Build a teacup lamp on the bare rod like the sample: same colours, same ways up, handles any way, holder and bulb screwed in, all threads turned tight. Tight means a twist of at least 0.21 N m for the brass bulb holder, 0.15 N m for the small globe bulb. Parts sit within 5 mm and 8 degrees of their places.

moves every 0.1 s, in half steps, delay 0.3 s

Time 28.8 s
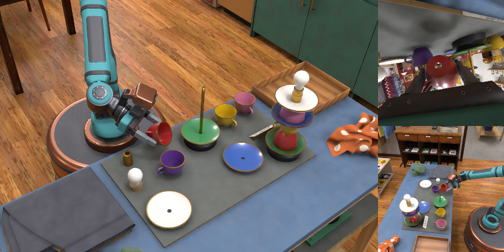C542 R480729495586538465537500593073

R494454561460470545500
R497444566452464552500
R500440567449460554500
R505436561448458552500
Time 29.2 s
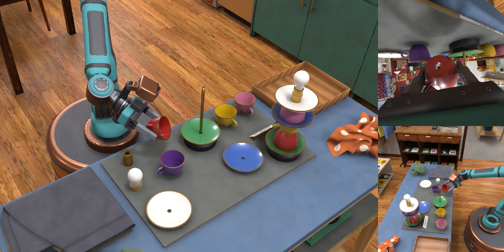C542 R479726500584544468528515595073

R509432556448458552500
R515430550447456551500
R519426545447456551500
R523426540447456551500
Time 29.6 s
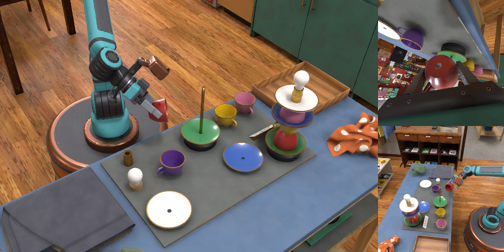C542 R479718510576558470501544590073

R528424537447456551500
R534424531446456549500
R538422526445454547500
R545422519446454546500
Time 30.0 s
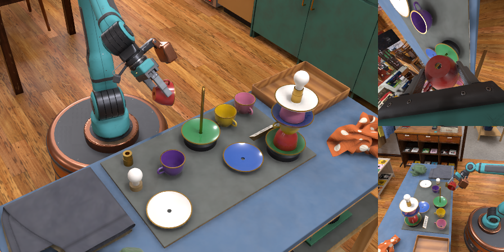C542 R483704518562571467459565564073

R551424513445456547500
R559428503445458547500
R565432494443458548500
R571442478444460550500
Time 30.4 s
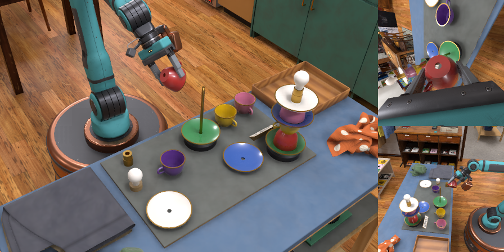C542 R490692522551576459428564527073

R574456464445462552500
R572480449447466555500
R566500444452472555500
R550524449461480546500
